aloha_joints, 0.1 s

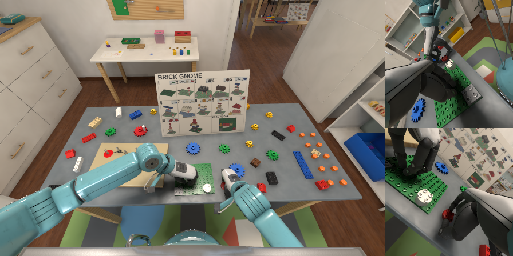R joints -10 16 -31 120 -14 -65 35, 335 -129 7, 0 2 -100, 100 6 0, 16, tips 17 25 107, 17 67 108, 6 44 63. L joints 33 28 -62 101 56 -56 -34, 348 22 24, 1 -2 -100, -6 100 -2, 4, tips 15 -37 124, 24 -56 125, 6 -56 125. Torso joints 324. Base. Head 0 52. Camera 136 0 633, 62 0 -78, 0 -100 0
[0.582, 0.493, -1.085, 1.768, 0.984, -0.982, -0.590, 0.04, 0.015, -0.037, 0.124, 0.024, -0.056, 0.125, 0.006, -0.056, 0.125, -0.178, 0.283, -0.533, 2.092, -0.250, -1.136, 0.604, 0.16, 0.017, 0.025, 0.107, 0.017, 0.067, 0.108, 0.006, 0.044, 0.063, 0.324, 0.000, 0.000, 0.000, 0.000, 0.901]

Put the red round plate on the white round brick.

[0.577, 0.491, -1.091, 1.737, 0.989, -0.974, -0.609, 0.09, 0.015, -0.034, 0.124, 0.024, -0.056, 0.125, 0.007, -0.058, 0.127, -0.174, 0.278, -0.535, 2.057, -0.267, -1.121, 0.606, 0.01, 0.017, 0.030, 0.105, 0.018, 0.061, 0.105, 0.006, 0.044, 0.063, 0.323, 0.000, 0.000, 0.000, -0.001, 0.901]
